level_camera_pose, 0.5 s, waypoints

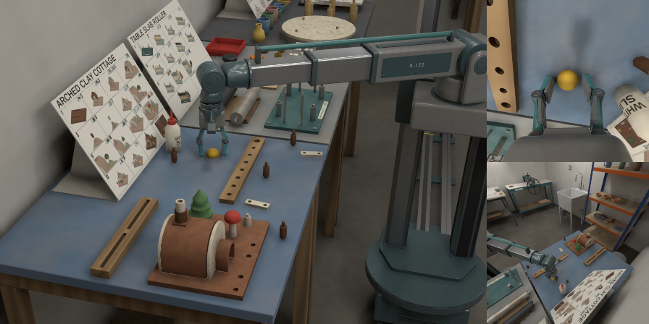R -90 926 1621, 0 100 0, -100 0 -8, 51. Base. Camera 942, 0 51 86, 100 0 0
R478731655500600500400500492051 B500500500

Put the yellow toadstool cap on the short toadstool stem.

R477731655500600500400500492027
